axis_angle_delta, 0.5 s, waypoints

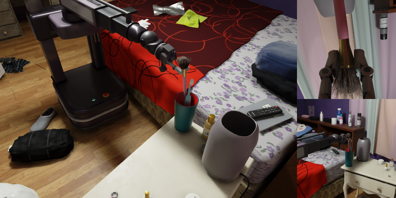R 902 114 296, 96 13 -23, -11 99 10, 20. Camera 1380 -371 761, -61 42 -68, 56 83 0

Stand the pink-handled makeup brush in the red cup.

position: 0.0 0.0 -5.8; gripper: 0.0
